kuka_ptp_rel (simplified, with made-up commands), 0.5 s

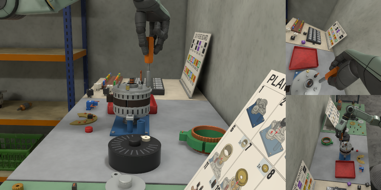R joints 30 26 87 30 -90 -49, 651 -205 256, 0 0 -100, 90 43 0, 20, tips 19 36 148, 31 76 150, 8 75 149, -13 50 68. Torso joints 817. Base. Camera 237 -950 323, 45 86 -25, 89 -46 2

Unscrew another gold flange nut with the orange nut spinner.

PTP_REL {A1 0.50, A2 11.87, A3 -20.78, A4 7.14, A5 -13.32, A6 -34.19}
GRIP(24.3)
SET_thumb({thumb_x -1.1, thumb_y -15.1, thumb_z 3.8})
SET_index({index_x 1.4, index_y 8.8, index_z 2.2})
SET_middle({middle_x 0.2, middle_y 8.2, middle_z 2.2})
